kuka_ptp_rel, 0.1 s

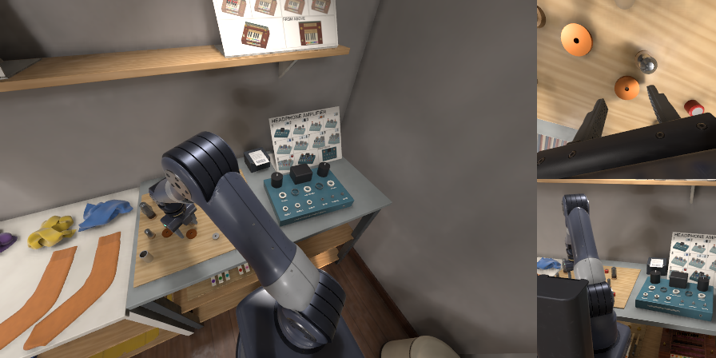R joints -34 48 79 0 53 -4, 475 282 911, 0 0 -100, 62 -79 0, 60. Torso joints 540. Base. Camera 16 124 1567, 65 -26 -72, -37 -93 0

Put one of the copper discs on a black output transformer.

PTP_REL {A1 0.00, A2 0.74, A3 0.11, A4 0.00, A5 -0.85, A6 0.00}
